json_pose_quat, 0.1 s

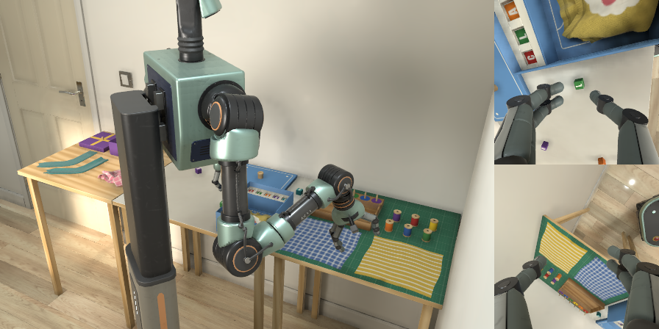R 434 -268 1049, 42 0 -91, -85 34 -40, 92, tips 0 -55 146, 12 54 147, -12 54 147. L 300 407 922, 12 9 -99, -92 -36 -15, 39, tips 0 29 146, 12 -27 147, -12 -27 147. Base. Camera -313 -1114 1819, 38 81 -44, 91 -42 0
{"right": {"position": [0.434, -0.268, 1.049], "rotation": [0.178, -0.562, 0.798, -0.124], "gripper": 0.092, "thumb": [0.000, -0.055, 0.146], "index": [0.012, 0.054, 0.147], "middle": [-0.012, 0.054, 0.147]}, "left": {"position": [0.300, 0.407, 0.922], "rotation": [0.071, -0.823, 0.563, -0.026], "gripper": 0.039, "thumb": [0.000, 0.029, 0.146], "index": [0.012, -0.027, 0.147], "middle": [-0.012, -0.027, 0.147]}, "base": [0.000, 0.000, 0.000]}

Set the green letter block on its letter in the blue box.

{"left": {"position": [0.295, 0.421, 0.908], "rotation": [0.079, -0.862, 0.499, -0.033], "gripper": 0.040, "index": [0.012, -0.028, 0.147], "middle": [-0.012, -0.028, 0.147]}}
